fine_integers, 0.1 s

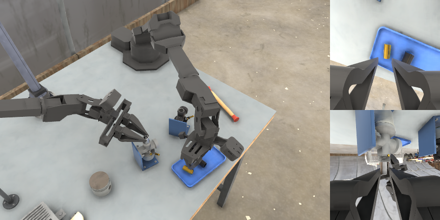R 429 93 120, 88 34 -32, -37 93 0, 15. L 570 149 51, 5 -23 -97, -14 96 -24, 25. Camera 777 -199 748, -44 49 -75, 75 66 -1
42938,9282,11976,-3558,18703,2509,1479,57030,14941,5088,-2238,30819,-3672,2477

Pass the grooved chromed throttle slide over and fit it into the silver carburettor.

42945,9279,11814,-3534,18722,2517,479,57014,14944,5090,-2237,30828,-3672,2477
